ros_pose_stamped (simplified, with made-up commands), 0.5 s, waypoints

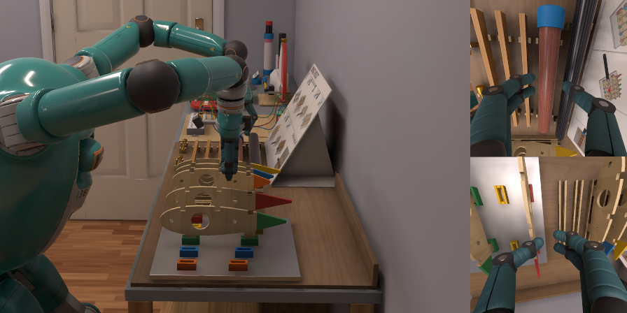R 489 -81 136, -1 13 -99, 1 99 13, 15, tips 0 -16 145, 12 15 147, -12 15 147. L 506 422 95, 3 0 -100, 100 1 3, 42, tips 0 30 146, 12 -29 147, -12 -29 147. Base. Camera 504 -1585 628, 0 96 -29, 100 0 1
right_pose: {position: {x: 0.4893, y: -0.0810, z: 0.1360}, orientation: {x: -0.002, y: -0.998, z: -0.066, w: 0.007}}
right_gripper: {position: 0.0146}
right_thumb: {thumb_x: 0.0000, thumb_y: -0.0163, thumb_z: 0.1454}
right_index: {index_x: 0.0115, index_y: 0.0154, index_z: 0.1465}
right_middle: {middle_x: -0.0115, middle_y: 0.0154, middle_z: 0.1465}
left_pose: {position: {x: 0.5063, y: 0.4223, z: 0.0954}, orientation: {x: 0.703, y: 0.711, z: 0.011, w: 0.010}}
left_gripper: {position: 0.0422}
left_thumb: {thumb_x: 0.0000, thumb_y: 0.0304, thumb_z: 0.1459}
left_index: {index_x: 0.0115, index_y: -0.0289, index_z: 0.1468}
left_middle: {middle_x: -0.0115, middle_y: -0.0289, middle_z: 0.1468}
base: {forward: 0.0000, left: 0.0000, turn_left: 0.000}

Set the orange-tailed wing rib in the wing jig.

right_pose: {position: {x: 0.4896, y: 0.0596, z: 0.1240}, orientation: {x: 0.002, y: -0.998, z: -0.066, w: 0.004}}
right_gripper: {position: 0.0151}
right_thumb: {thumb_x: 0.0000, thumb_y: -0.0166, thumb_z: 0.1453}
right_index: {index_x: 0.0115, index_y: 0.0152, index_z: 0.1465}
right_middle: {middle_x: -0.0115, middle_y: 0.0157, middle_z: 0.1465}
left_pose: {position: {x: 0.5066, y: 0.4223, z: 0.0953}, orientation: {x: 0.703, y: 0.711, z: 0.011, w: 0.011}}
left_gripper: {position: 0.0426}
left_thumb: {thumb_x: 0.0000, thumb_y: 0.0303, thumb_z: 0.1459}
left_index: {index_x: 0.0115, index_y: -0.0290, index_z: 0.1469}
left_middle: {middle_x: -0.0115, middle_y: -0.0290, middle_z: 0.1469}
base: {forward: -0.0001, left: 0.0001, turn_left: 0.000}
